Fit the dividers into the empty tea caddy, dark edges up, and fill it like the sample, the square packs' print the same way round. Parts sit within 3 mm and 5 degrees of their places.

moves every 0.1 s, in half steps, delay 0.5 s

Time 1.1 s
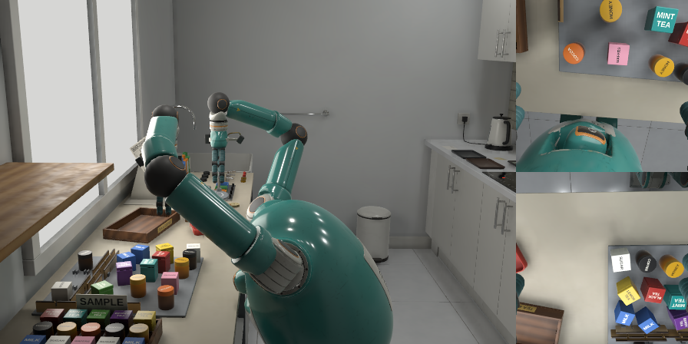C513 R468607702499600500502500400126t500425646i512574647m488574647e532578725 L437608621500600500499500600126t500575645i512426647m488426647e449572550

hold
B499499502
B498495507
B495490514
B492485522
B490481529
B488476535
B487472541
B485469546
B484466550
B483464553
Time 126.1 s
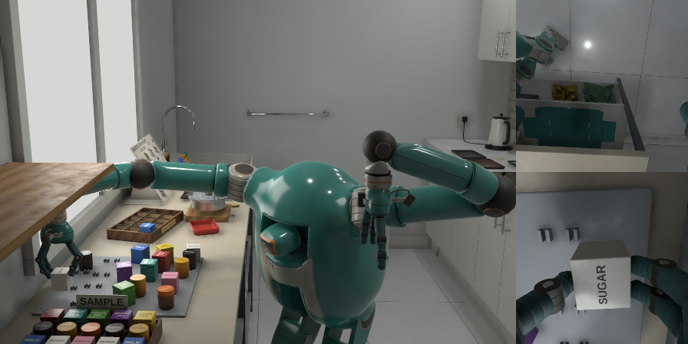C513 R362656613500600500400500498040t500471645i512528647m488529647e408599673 L565613543500600501499501400126t500575645i512426647m488426647e634583551

R532494606503604501500
R531490605502602499500
R533490604500604500500
R532492602500604500500
R533490604502604499500
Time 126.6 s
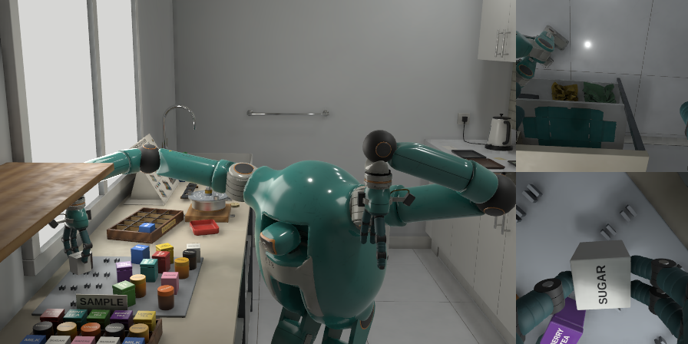C513 R369653638500600499431500573040t500471645i512528647m488528647e412592700 L565612543500600501499501400126t500575645i512426647m488426647e634582551

R533490604502604499500e565480568
R533492604502602499500e569482564
R532492602500602500500e571482558
R531490605502602499500e574480552
R531492600502598499500e571480542
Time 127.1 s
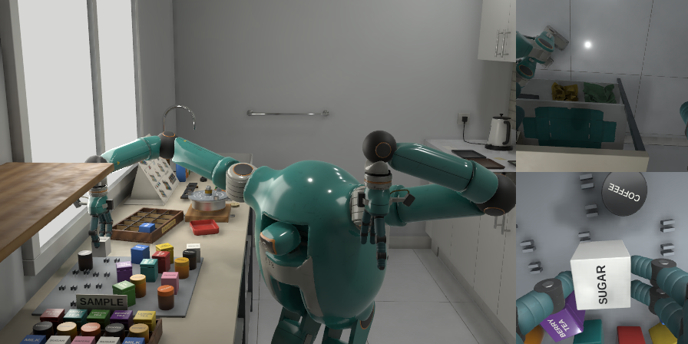C513 R378651666499600500520501598040t500471645i512528647m488528647e424585725 L565613543500600501499501400126t500575645i512426647m488426647e634583551

R528494588502588499500e565482532
R520492562501564502500
R511498535502536499500
R504500514502516499500
R500500504
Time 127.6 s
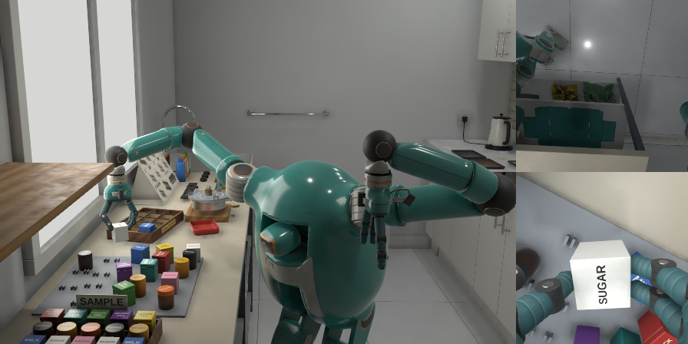C513 R386649694499600500591501541040t500471645i512528647m488528647e443579742 L565613543500600501499501400126t500575645i512426647m488426647e634583551

hold
hold
B498498497
B493492490
B486484480
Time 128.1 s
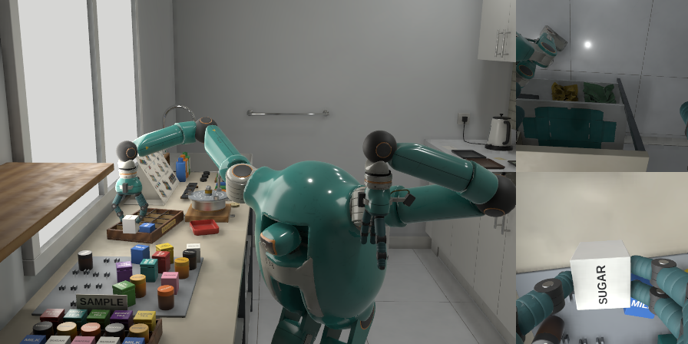C513 R391648708500600501600500492040t500471645i512528647m488528647e454576746 L565613543500600501499501400126t500575645i512426647m488426647e634583551

B479477471
B475472465
B473470463
B476473466
B480478472
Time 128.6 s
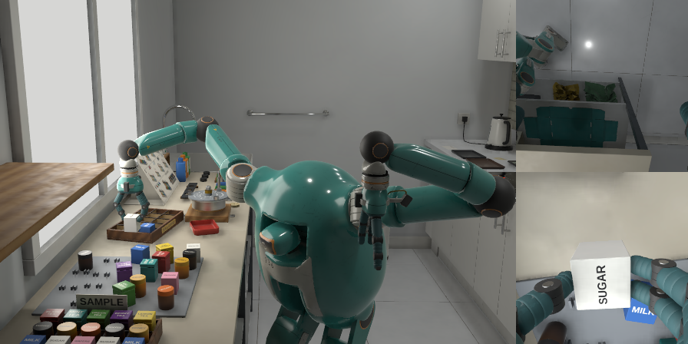C513 R392648713500600502599500489040t500471645i512528647m488528647e455576749 L563613545500600501497501400126t500575645i512426647m488426647e632583552

B487485481
B494493491
hold
hold
hold
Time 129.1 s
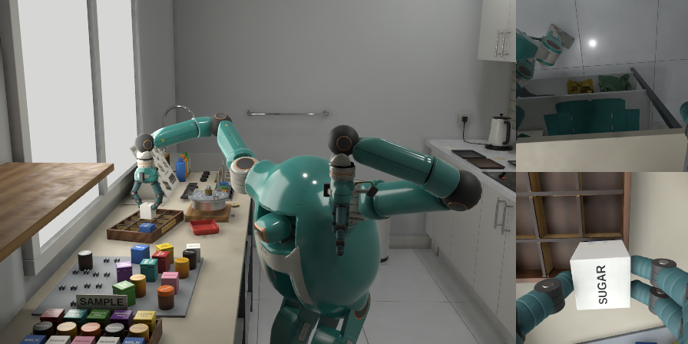C513 R399648752500600501597500477040t500471645i512528647m488528647e466576778 L548612564501600500484501401126t500575645i512426647m488426647e618583560

hold
hold
hold
hold
R503520501
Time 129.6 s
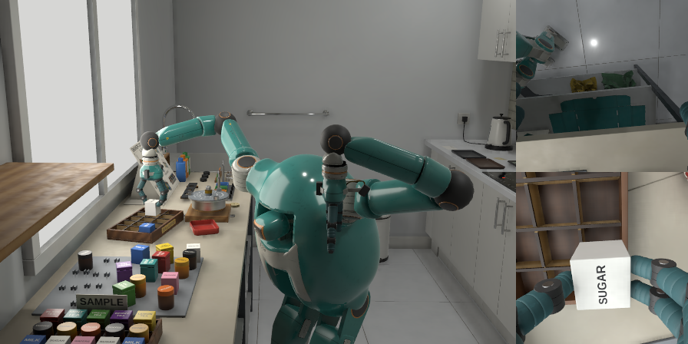C513 R401648758500600501597500475040t500471645i512528647m488528647e469576786 L545613566501600501482501402126t500575645i512426647m488426647e614583563

R504540502
R501544502
R500534500
R501518502
hold
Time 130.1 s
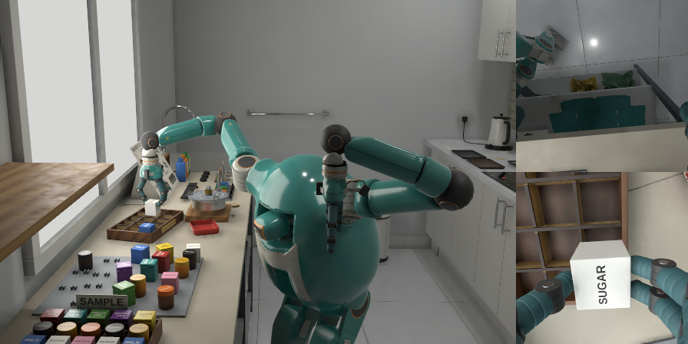C513 R401648759500600501597500475040t500471645i512528647m488528647e469576786 L545613567501600501482501402126t500575645i512426647m488426647e614583563

R500500500
hold
hold
hold
R500508500
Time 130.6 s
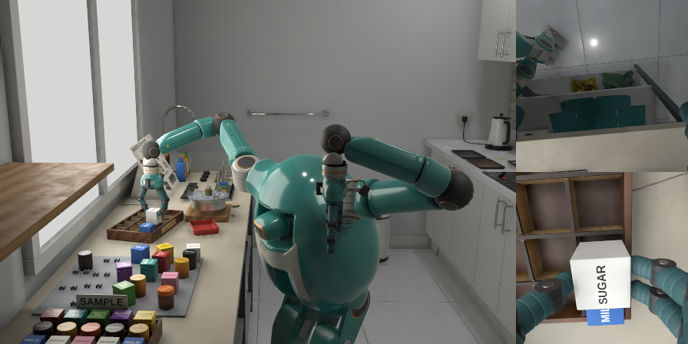C513 R402657759500600501597500475040t500471645i512528647m488528647e468576785 L545613567501600501482501402126t500575645i512426647m488426647e614583563

R500518500
R500532500500502500500
R500538500
R500534500
R500526500e491508501
R500518500
R500510500
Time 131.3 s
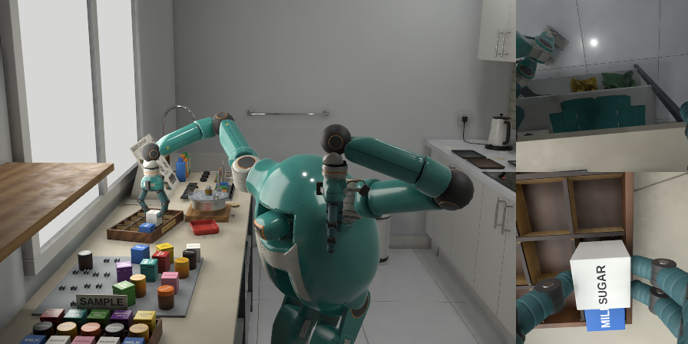C513 R402659759500600501597500475040t500471645i512528647m488528647e467576785 L545613567501600501482501402126t500575645i512426647m488426647e614583563

R500506500
hold
hold
Rt500506499i500494498m500495499
Rt500502500i500498500m500498500
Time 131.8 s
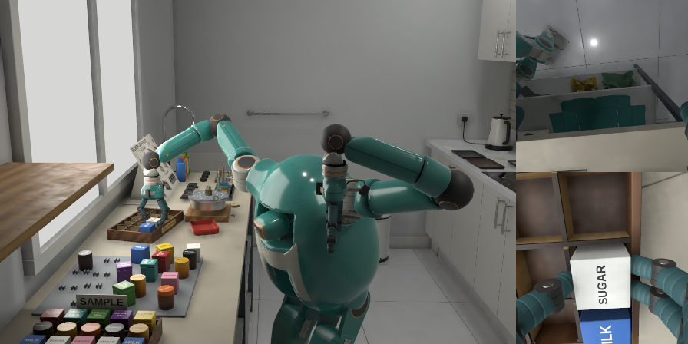C513 R402667759500600501597500474040t500471645i512528647m488528647e465578785 L545613567500600501482501402126t500575645i512426647m488426647e614583563

Rt500499500i500501500m500501500
R500500500t500498500i500502500m500502500
Rt500497500i500504500m500504500
Rt500497500
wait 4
R500486500t500495500i500504500m500504500
R502468499
R502444499t500496500i500504500
R501432495500494500500
R504448479500478500500e512502505
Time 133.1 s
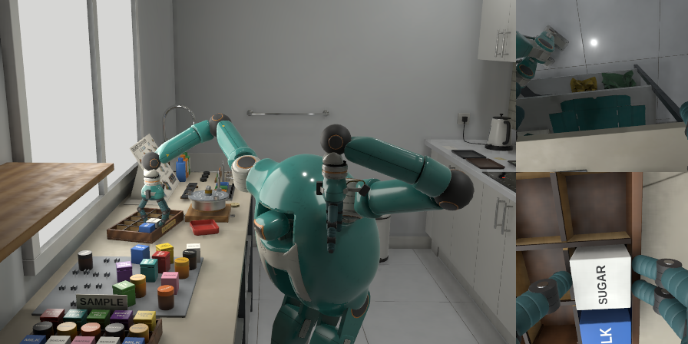C513 R402667759500600501597500474049t500467645i512532647m488533647e465578785 L545613567501600501482501402126t500575645i512426647m488426647e614583563

R510474457499458498500e498508504
R515492431499432498500e486510499
R519498413500412500500e476510495
R522502402500400500500e464512491
R521500400499400498500e456512488
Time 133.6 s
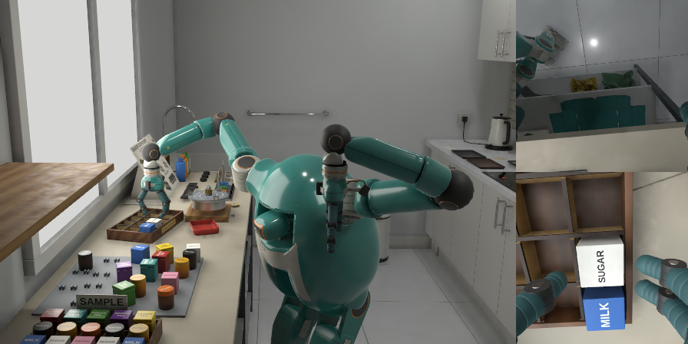C513 R402657759500600501597501475057t500462645i512536647m488536647e468576785 L545613567501600501482501402126t500575645i512426647m488426647e614583563

R522502399499400498500e449514484
R522502402500400500500e445514477
R522500402499400498500e439514471
R522500399499400498500
R522500399499400498500
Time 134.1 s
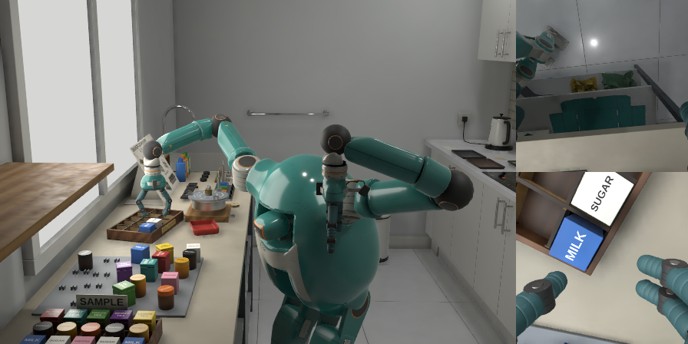C513 R406653740499600501592500540057t500462645i512537647m488536647e464578785 L545613567501600501482501402126t500575645i512426647m488426647e614583563

R522502399499400498500
R522502399499400498500
R521500400499400498500
R522500399497400499500
R523500401497400499500e439512415
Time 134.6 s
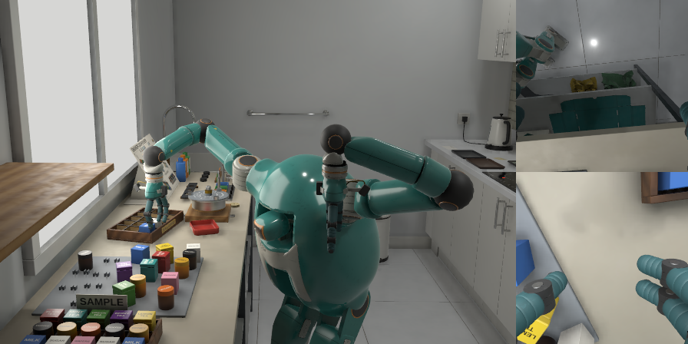C513 R412653713499600500522500597057t500462645i512537647m488536647e448582778 L545613567501600501482501402126t500575645i512426647m488426647e614583563

R522502406499406498500
R520504415499414498500
R513512439499438498500
R506516466498466501500
R502512487498486501500
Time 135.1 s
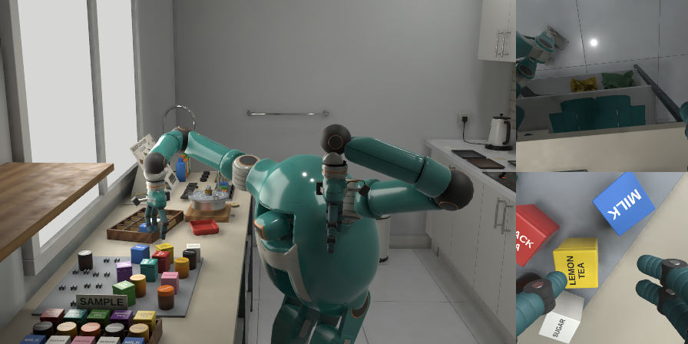C513 R419653686500600500435500576057t500462645i512537647m488536647e428587760 L545613567501600501482501402126t500575645i512426647m488426647e614583563

hold
hold
hold
R503520501
R504540500
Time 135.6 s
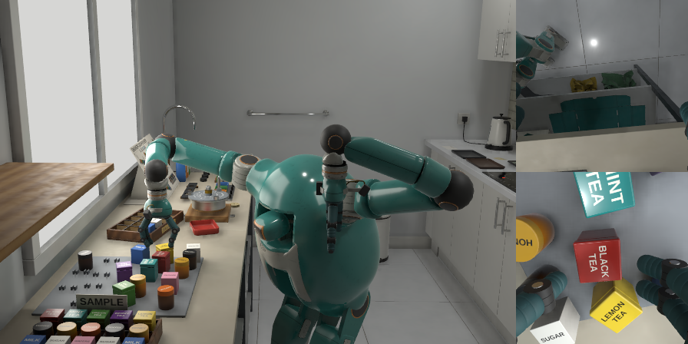C513 R423655667500600500402500521057t500462645i512537647m488536647e418591742 L545613567501600501482501402126t500575645i512426647m488426647e614583563

R503546501
R500536500
R500524500
R500514500
R500508500
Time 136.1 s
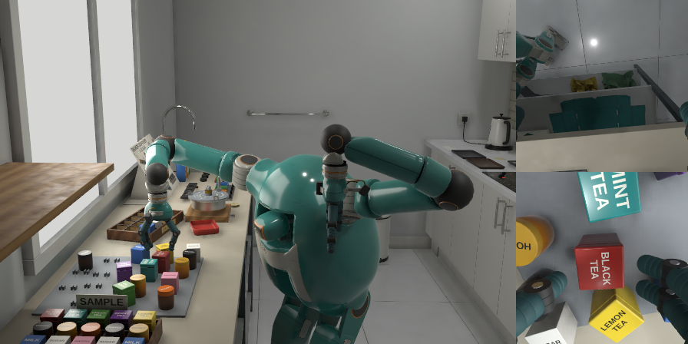C513 R424659667500600500402500519057t500462645i512537647m488536647e418591742 L545613567500600501482501402126t500575645i512426647m488426647e614583563

hold
R500500500
hold
Rt500504500i500496500m500496500
Rt500505500i500495500m500495500
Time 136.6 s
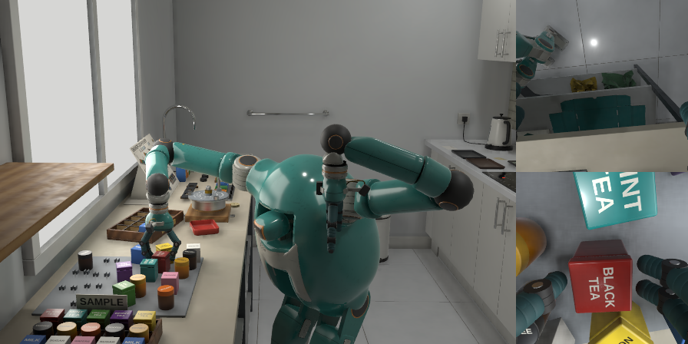C513 R424666667500600500402500519057t500462645i512537647m488536647e417595741 L545613567501600501482501402126t500575645i512426647m488426647e614583563

Rt500505500i500495500m500495500
Rt500505500i500495500m500495500
Rt500505500i500495500m500495500
Rt500505500i500495500m500495500
Rt500505500i500495500m500495500
Rt500502500i500498500m500498500
Rt500507498i500495498m500495498
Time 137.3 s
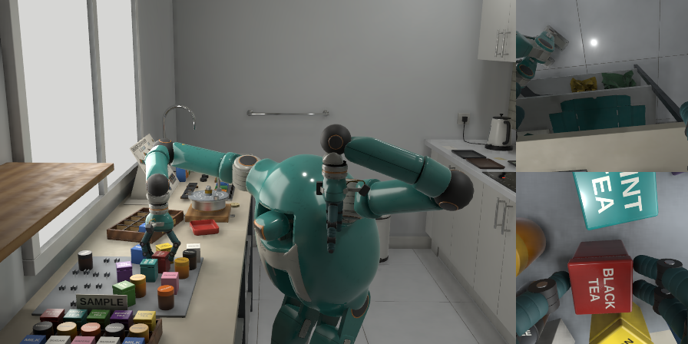C513 R424666667500600500402500519048t500467645i512532647m488532647e417595741 L545613567501600501482501402126t500575645i512426647m488426647e614583563

Rt500512496i500491497m500491497
R500498500t500514496i500490497m500490497
R500484500t500514496i500490498m500489498
R500466500
R500440500e507472500
R500420500e509464504
R500418504
R494430513
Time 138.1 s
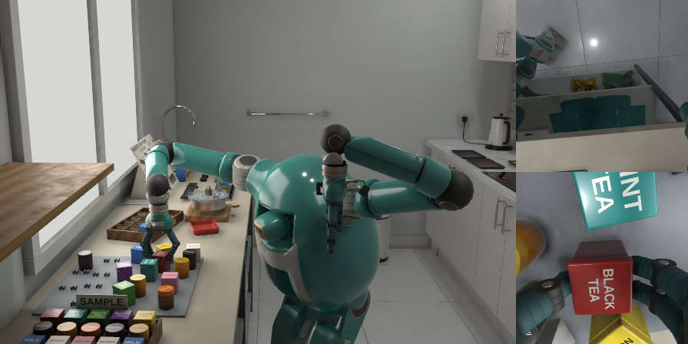C513 R424666667500600500402500519040t500471645i512528646m488528646e417595741 L545613567501600501482501402126t500575645i512426647m488426647e614583563

R476456539
R459484568502502499500
R443498593
R434500605500502500500
R431500612
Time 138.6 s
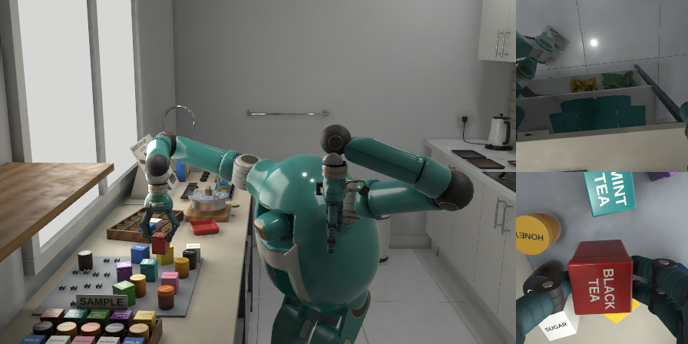C513 R424650667500600500402500519040t500471645i512528646m488528647e419588742 L545613567501600501482501402126t500575645i512426647m488426647e614583563

R431498612500502500500
R433498611
R433500611500502500500
R432500609
R430500610500502500500
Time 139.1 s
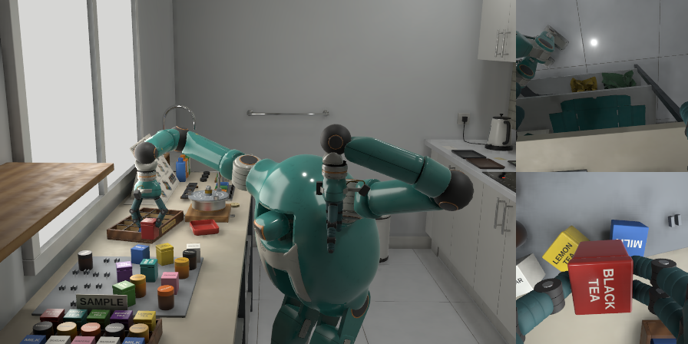C513 R412645686500600500402500520040t500471645i512528646m488528647e428586759 L545613567500600501482501402126t500575645i512426647m488426647e614583563

R432500609
R433500611501502502500
R433498608501502502500
R435500603
R447510584500502500500
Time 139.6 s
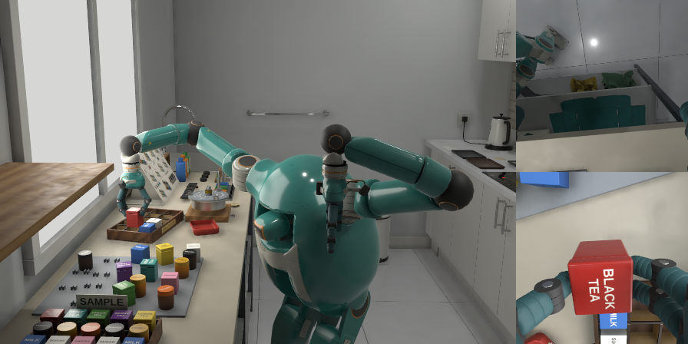C513 R391645719501600499403501522040t500471645i512528646m488528647e441583773 L545613567500600501482501402126t500575645i512426647m488426647e614583563

R462520559
R480540530
R492556509
R497548499
R502530499
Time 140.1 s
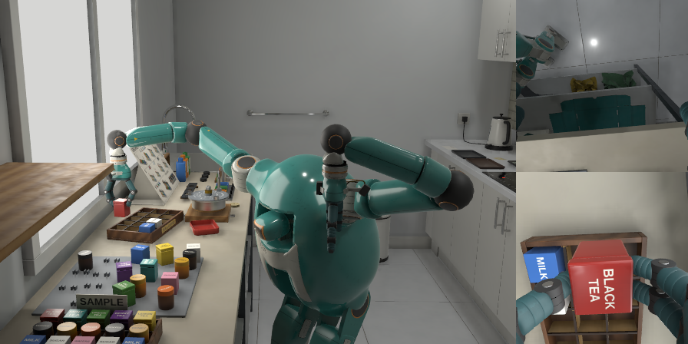C513 R373645747501600499403501524040t500471645i512528646m488528647e443583774 L545613567500600501482501402126t500575645i512426647m488426647e614583563

R502512499
hold
hold
R500508500
R499518498
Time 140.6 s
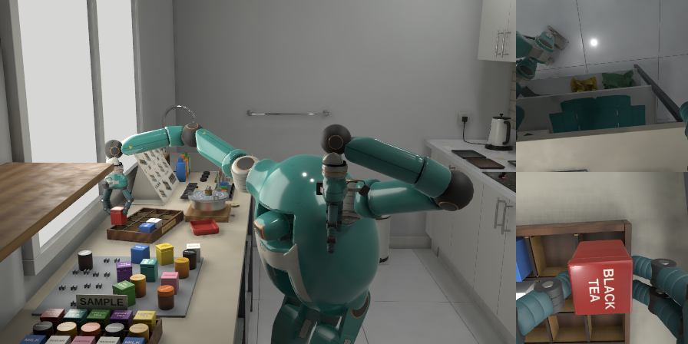C513 R369656753501600499403501525040t500471645i512528646m488528647e440585772 L545613567501600501482501402126t500575645i512426647m488426647e614583563

R501530497
R499536498
R500534500
R500528500
R500518500
R500510500
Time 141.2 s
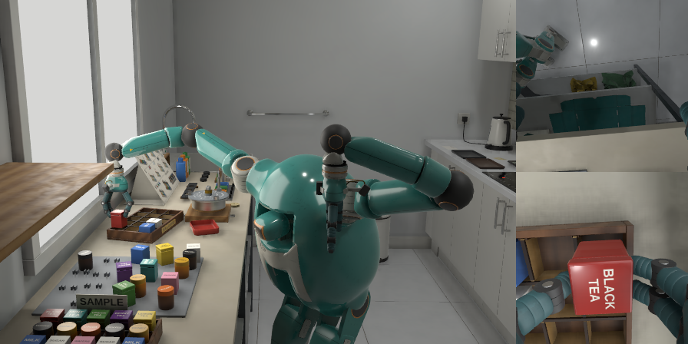C513 R369658753501600500403501525040t500471645i512528646m488528647e440585772 L545613567501600501482501402126t500575645i512426647m488426647e614583563

hold
R500502500
hold
hold
Rt500507499i500495499m500495499
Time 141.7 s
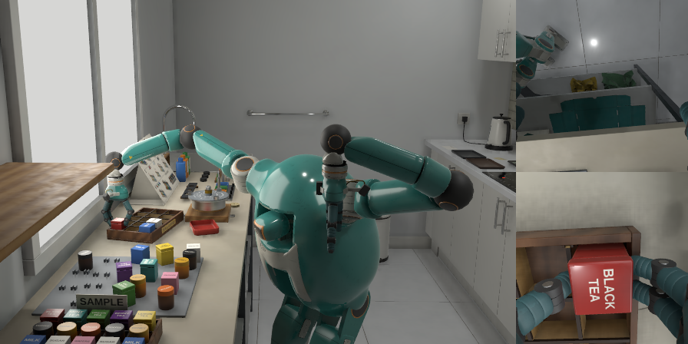C513 R369666753501600500403501525040t500471645i512528646m488528647e438587771 L545613567501600501482501402126t500575645i512426647m488426647e614583563

Rt500501500i500499500m500499500
Rt500498500i500502500m500502500
Rt500498500i500503500m500503500
Rt500497500i500504500m500504500
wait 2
Ri500502500m500502500
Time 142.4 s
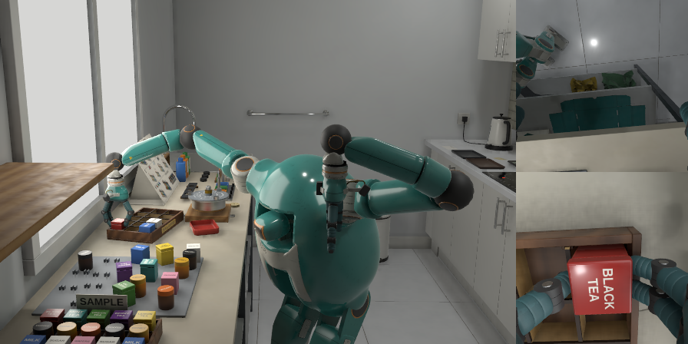C513 R369667753501600500403501524040t500470645i512528646m488528647e438587771 L545613567501600501482501402126t500575645i512426647m488426647e614583563

Rt500499500
hold
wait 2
R500486500t500496500i500504500m500504500
R500470500
R500448500i500503500m500503500
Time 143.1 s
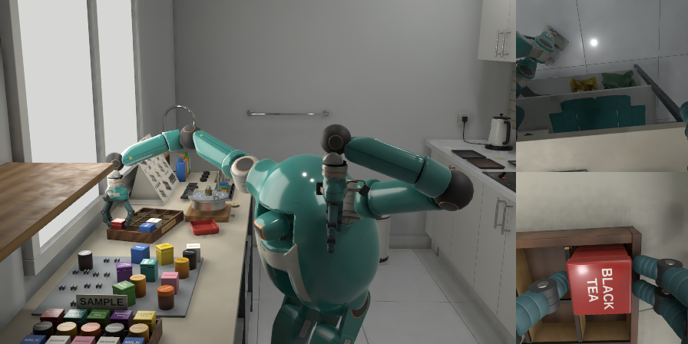C513 R369667753501600499403501525050t500466645i512533646m488533647e438587771 L545613567501600501482501402126t500575645i512426647m488426647e614583563

R502434496502502499500
R508446477502506499500
R512472454500512500500
R520490423500520500500
R527498399500528500500
R531500382500532500500
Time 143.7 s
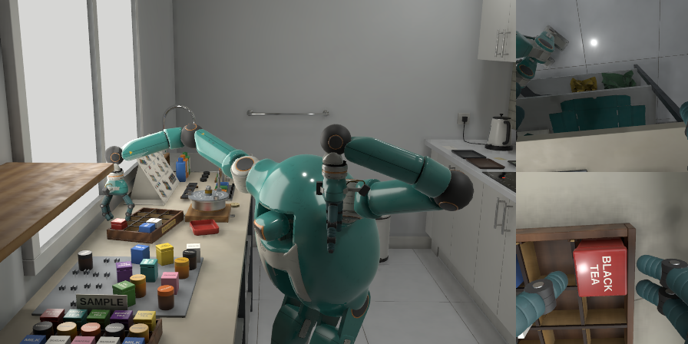C513 R369659753501600500403501525057t500462645i512536646m488537647e439586772 L545613567501600501482501402126t500575645i512426647m488426647e614583563

R532502380502532499500
R532502380502532499500
R531502382500532500500
R531500382500532500500
R531500382499532498500e455516447
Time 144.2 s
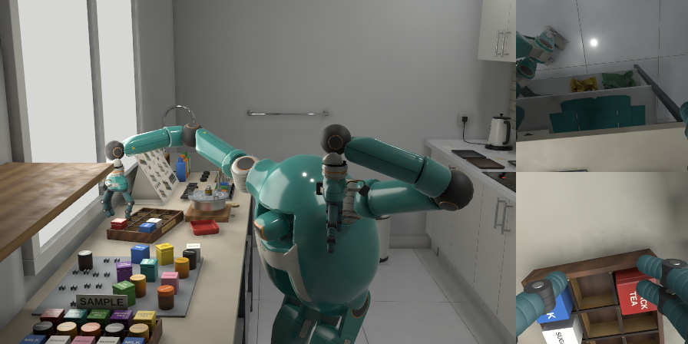C513 R374653734500600500409500541057t500462645i512537646m488537647e439585771 L545613567501600501482501402126t500575645i512426647m488426647e614583563

R531500382500532500500e456512440
R532500380500534500500
R531504382500534500500
R531500382500532500500
R533500381500532500500
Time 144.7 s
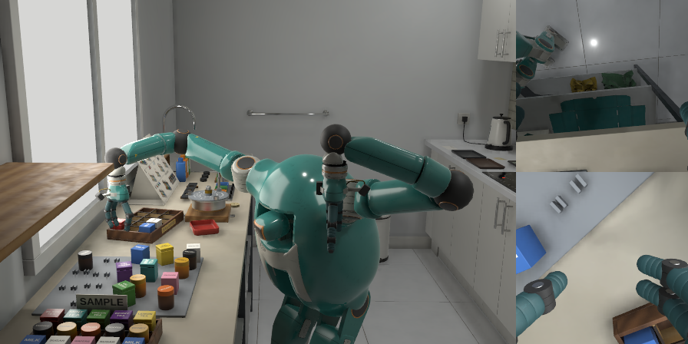C513 R382653705500600501422500563057t500462645i512537646m488537647e430589763 L545613567501600501482501402126t500575645i512426647m488426647e614583563

R533502381500532500500
R531504387500530500500
R525506400500526500500e485508414
R519512429500520500500e493504440
R510514462500512500500
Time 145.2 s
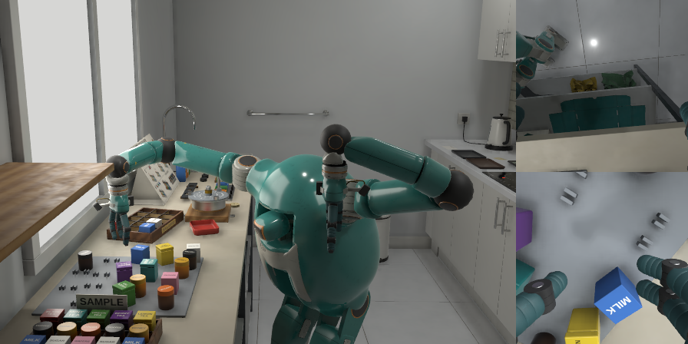C513 R392653671500600500447500585057t500462645i512537646m488537647e418594743 L545613567501600501482501402126t500575645i512426647m488426647e614583563

R504510486
hold
hold
R500500500
R500504500
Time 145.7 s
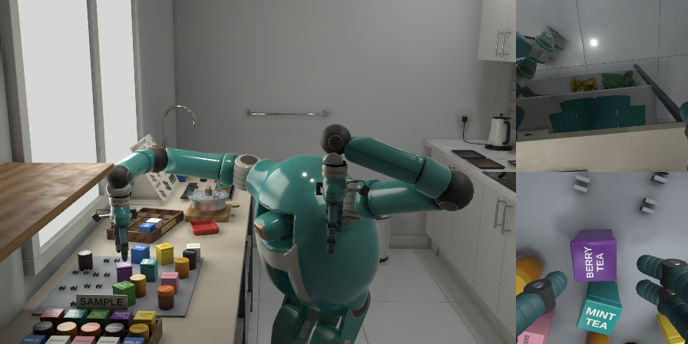C513 R399655646500600501468499595057t500462645i512537646m488537647e412597720 L545613567501600501482501402126t500575645i512426647m488426647e614583563

R497522499
R497540499
R497542499
R500534500
R500524500
R500516500
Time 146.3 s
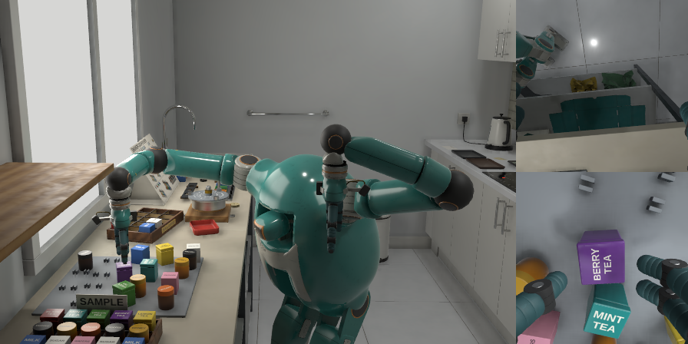C513 R399656645500600500468500595057t500462645i512537646m488537647e412598718 L545613567501600501482501402126t500575645i512426647m488426647e614583563

hold
R500502500
hold
hold
Rt500505500i500495500m500495500
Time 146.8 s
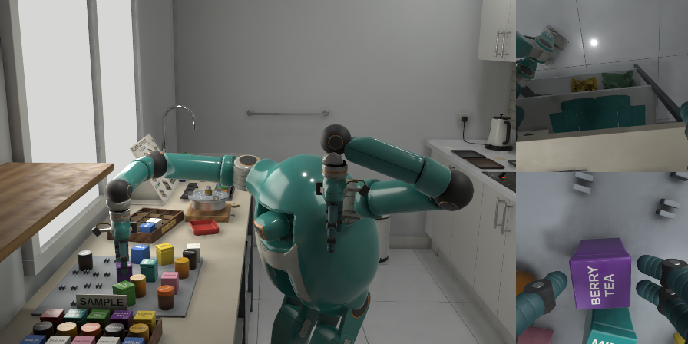C513 R399664645500600501468499595057t500462645i512537646m488537647e412602718 L545613567501600501482501402126t500575645i512426647m488426647e614583563

hold
Rt500505500i500495500m500495500
Rt500505500i500495500m500495500
Rt500505500i500495500m500495500
Rt500505500i500495500m500495500
Rt500502500i500495500m500495500
Rt500503499i500498499m500497499
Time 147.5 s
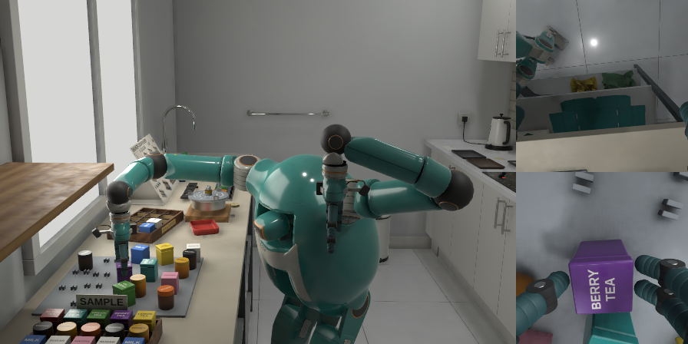C513 R399666645500600500468500595054t500464646i512535646m488535647e412602718 L545613567501600501482501402126t500575645i512426647m488426647e614583563

Rt500509498i500495499m500494499
Rt500514496i500491498m500491498
R500492500t500514496m500491498
R500480500t500514496i500489497m500489497
R500456500
R500430500
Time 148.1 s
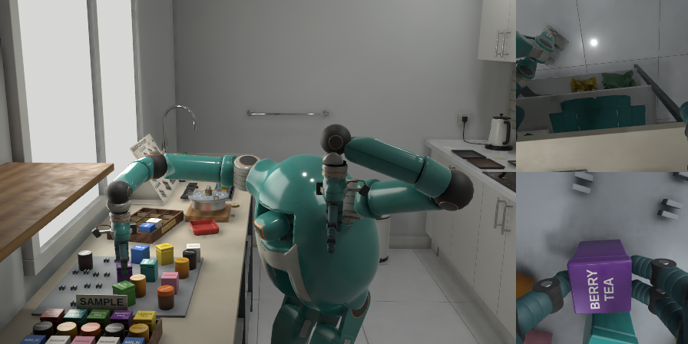C513 R399666645500600500468500595042t500469646i512529647m488528647e412602718 L545613567501600501482501402126t500575645i512426647m488426647e614583563

R501418502
R501422506500502500500
R498442524500510500500
R494470557500522500500
R490492589500536500500
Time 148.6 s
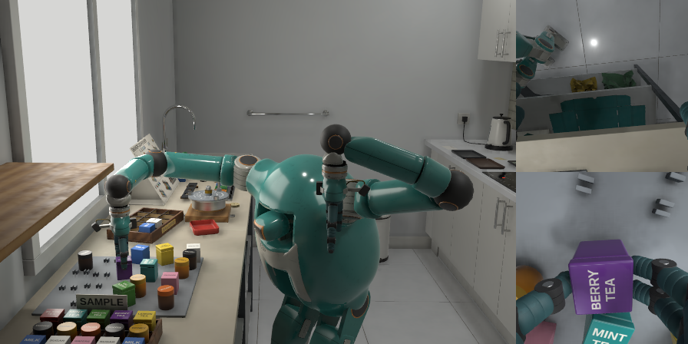C513 R399661645500600500468500595040t500471645i512528646m488528647e412601718 L545613567501600501482501402126t500575645i512426647m488426647e614583563

R487500614500546500500e525484606
R486498624500550500500e535476607
R486498626502552499500
R486500624502550499500
R487500625502552499500
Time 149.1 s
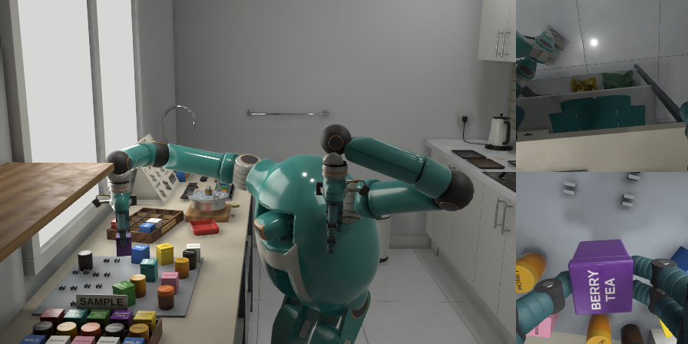C513 R398645653500600500480500598040t500471645i512528646m488528647e413594724 L545613566501600501482501402126t500575645i512426647m488426647e614583563

R487498625500550500500
R486498626500550500500
R486498626502552499500
R486498624502552499500
R487500625502550499500
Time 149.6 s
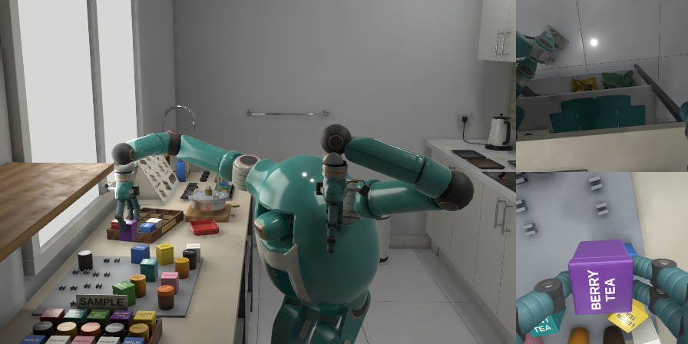C513 R394645686500600500526500597040t500471645i512528646m488528647e423589752 L545613567500600501482501402126t500575645i512426647m488426647e614583563

R487500625501550502500
R486498624501550502500e555488535
R486498624500552500500e547494528
R486500626500552500500
R487500625502550499500
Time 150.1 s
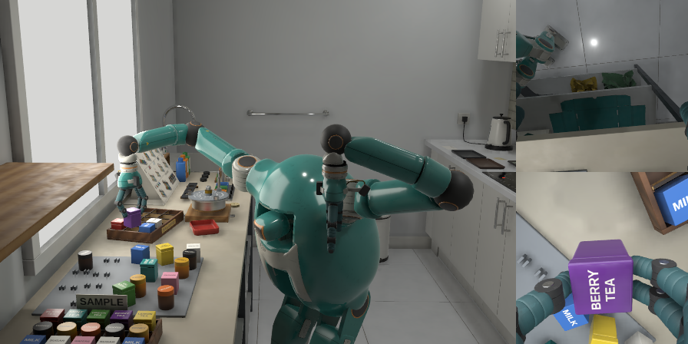C513 R390645720501600499568500573040t500471645i512528646m488528647e440583772 L545613567500600501482501402126t500575645i512426647m488426647e614583563

R486498624502550499500
R486498624500552500500
R486500624501552502500
R486500624501550502500e494508501
R489504604500542500500
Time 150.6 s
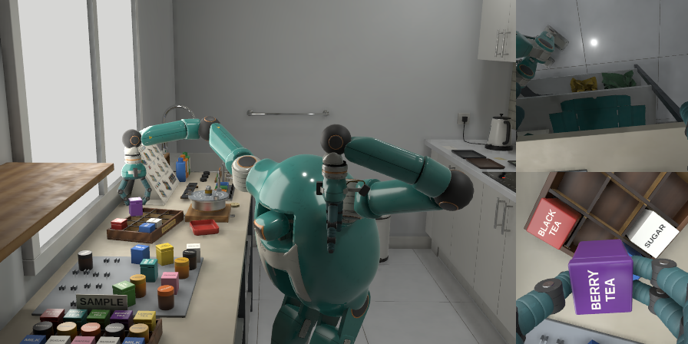C513 R386645754500600499594500534040t500471645i512528646m488528647e454580781 L545613567501600501482501402126t500575645i512426647m488426647e614583563

R490514575500530500500
R494532545503520501500
R497550518
R498552504
R499536498
